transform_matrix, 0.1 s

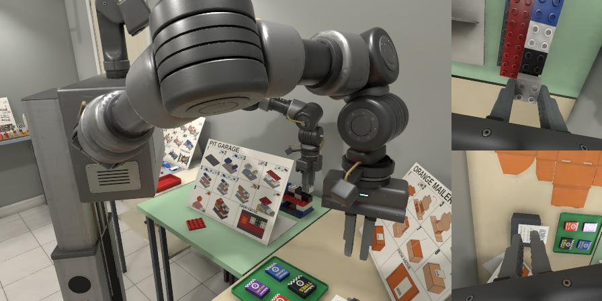R 479 -472 336, -1 0 -100, -83 56 0, 12. L 660 195 112, 0 0 -100, 80 59 0, 31. Base. Camera 237 -863 652, 10 94 -33, 99 -11 -4
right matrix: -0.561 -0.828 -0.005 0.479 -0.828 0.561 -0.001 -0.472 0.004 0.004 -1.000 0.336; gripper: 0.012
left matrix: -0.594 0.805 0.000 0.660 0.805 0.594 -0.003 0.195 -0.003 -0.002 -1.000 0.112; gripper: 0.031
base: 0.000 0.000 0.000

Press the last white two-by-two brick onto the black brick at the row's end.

right matrix: -0.561 -0.828 -0.005 0.479 -0.828 0.561 -0.001 -0.471 0.004 0.004 -1.000 0.336
left matrix: -0.587 0.810 -0.008 0.659 0.810 0.587 -0.003 0.196 0.002 -0.008 -1.000 0.098; gripper: 0.001
